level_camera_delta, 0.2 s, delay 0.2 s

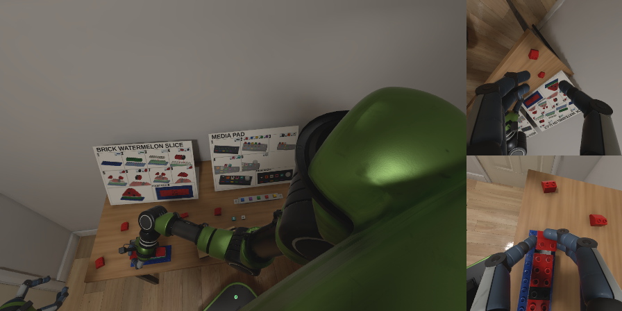R -388 891 197, -62 78 -4, -31 -20 93, 16, tips 0 -18 145, 12 7 143, -12 23 147. L -560 770 76, -2 77 64, -73 -45 51, 45, tips 0 32 145, 12 -30 147, -12 -31 147. Base. Camera 1815, 0 79 61, 100 0 0

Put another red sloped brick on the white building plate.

R506504500506500500485t500511496i500500500m500479492 L500500500t500501500i500500500m500500500 B500500500
